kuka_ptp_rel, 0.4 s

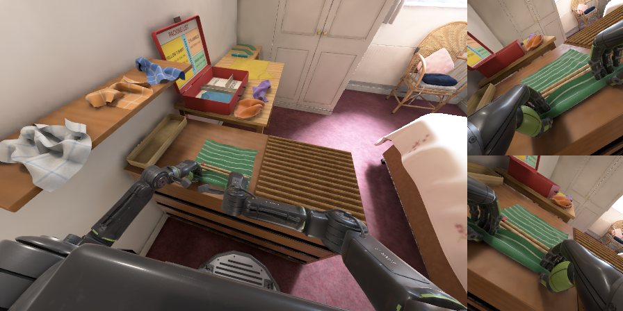R joints 43 7 -86 98 -3 -84 94, 418 98 707, 17 17 -97, 99 -5 16, 9, tips 16 37 123, 21 61 125, 4 61 125, -13 59 122, -28 60 109. L joints -7 36 -6 113 37 -51 11, 434 254 707, 13 -20 -97, -97 16 -16, 10, tips 15 -36 123, 21 -61 124, 4 -62 124, -13 -60 122, -28 -62 110. Torso joints 350. Base. Head 12 50. Camera 96 18 1314, 63 13 -77, 21 -98 0

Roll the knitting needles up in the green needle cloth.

R: GRIP(0.0)
R: SET_thumb({thumb_x 0.1, thumb_y -2.9, thumb_z 1.5})
R: SET_index({index_x 0.1, index_y 0.9, index_z 1.0})
R: SET_middle({middle_x 0.0, middle_y -1.4, middle_z -0.9})
R: SET_little({little_x -0.1, little_y -0.9, little_z 0.0})
L: GRIP(0.0)
L: SET_thumb({thumb_x 0.5, thumb_y -0.9, thumb_z -0.4})
L: SET_index({index_x 0.0, index_y 1.1, index_z 0.0})
L: SET_ring({ring_x -0.1, ring_y 1.4, ring_z -0.7})
